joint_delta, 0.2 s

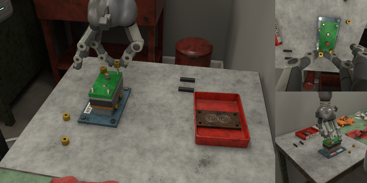R joints 32 33 48 119 -50 51 -162, 517 67 124, 0 -1 -100, -99 -14 0, 11, tips 0 -19 175, 30 95 176, 0 15 177, -30 96 176. Torso joints 770. Base. Camera 780 -533 512, -26 75 -60, 95 31 -3

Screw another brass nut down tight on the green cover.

R495506494501495493508489t500510496i500500500m500484494r500500500 B500500500
